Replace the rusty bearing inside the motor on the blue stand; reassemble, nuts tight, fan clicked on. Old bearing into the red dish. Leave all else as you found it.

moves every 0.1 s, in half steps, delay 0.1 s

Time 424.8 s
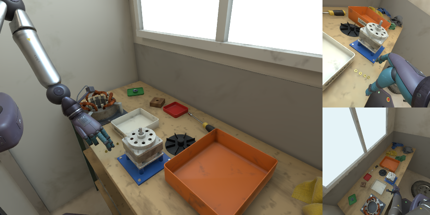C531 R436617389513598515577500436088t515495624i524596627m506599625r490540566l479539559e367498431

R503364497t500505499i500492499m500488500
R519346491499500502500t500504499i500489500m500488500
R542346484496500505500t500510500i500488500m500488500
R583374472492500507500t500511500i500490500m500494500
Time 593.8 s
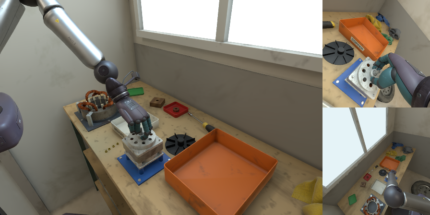C531 R478600376500600499578499437020t515527624i524563625m506562625r490543556l478541551e397488419

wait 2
Rt501521493i498490497m500491496
R499500497t500510497i499495498m500496498
Rt500499500i500501500m500501500
Rt500498500i500502500m500502500
Rt500496500i500504500m500504500
Rt500489500i500512500m500514500r500498502l500499501
Rt500489500m500514500r500499504l500499503
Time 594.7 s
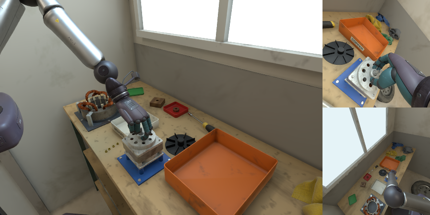C531 R478600376500600499578499437026t515525624i524566625m506564625r490543556l478541551e397488419

Rt500494500m500510500r501497505l501497504
Rr500499506l501499505
Rm501500500
Rr500500504l500500503
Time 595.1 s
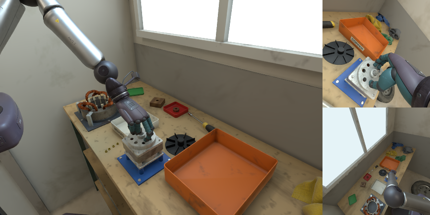C531 R478601376500600498578499437047t515515624i524577625m506578625r490540560l478539554e397488419

hold
Rr500500502l500500502
R499492497
R499482497r500500501
R499472497
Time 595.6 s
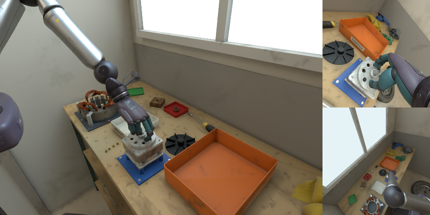C531 R478600376500600499578499437047t515516624i524577625m507577625r490540565l478539559e397488419

R499466497
R499472497
hold
hold
